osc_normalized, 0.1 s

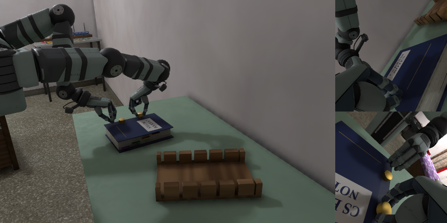R 529 -63 67, 0 0 -100, -87 49 0, 17, tips 12 23 104, 20 51 105, 5 54 106, -8 36 47. L 410 -51 65, 32 -18 -93, -80 47 -37, 0, tips 12 -36 102, 19 -42 105, 4 -41 105, -10 -42 102. Base. Camera 30 -984 488, 53 76 -37, 81 -58 -4

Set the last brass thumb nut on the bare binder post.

[0.000, 0.000, 0.000, 0.000, 0.000, 0.000, 0.96, 0.000, 0.000, 0.000, 0.000, 0.000, 0.000, 0.000, 0.000, 0.000, 0.000, 0.000, 0.000, 0.000, 0.000, 0.000, 0.000, 0.000, 0.000, 1.00, 0.000, 0.000, 0.000, 0.000, 0.000, 0.000, 0.000, 0.000, 0.000, 0.000, 0.000, 0.000, 0.000, 0.000, 0.000]
